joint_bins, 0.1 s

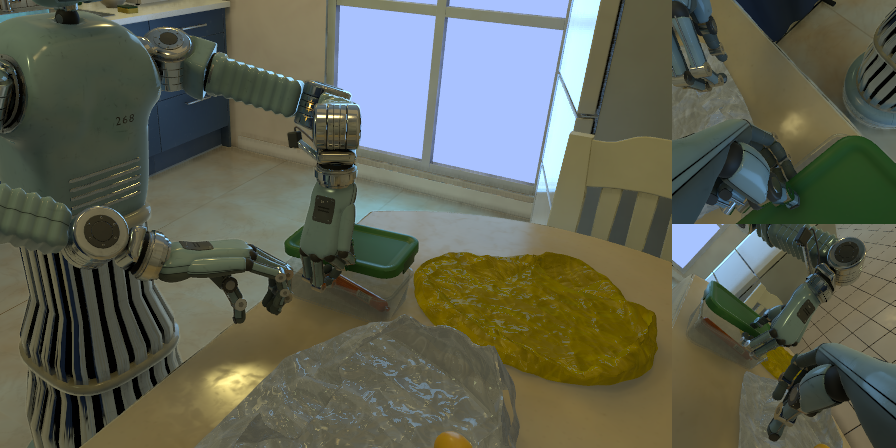R joints 84 77 -96 116 -136 3 -149, 533 -70 905, 25 11 -96, 44 87 21, 30, tips 16 66 127, 25 112 127, 7 112 127, -11 113 123, -28 116 106. L joints 71 44 -49 90 74 -100 -29, 526 135 888, -7 72 -69, -10 68 72, 14, tips 17 -73 127, 25 -104 127, 7 -104 127, -10 -64 58, -22 -62 51. Torso joints 338. Camera 1058 -616 1420, -52 73 -45, 81 59 3

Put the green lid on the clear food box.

128 128 128 128 128 128 128 71 128 128 128 128 128 128 128 128 128 128 128 128 128 128 128 130 124 125 126 126 127 130 1 128 128 128 128 128 128 128 128 128 128 128 128 128 128 128 128
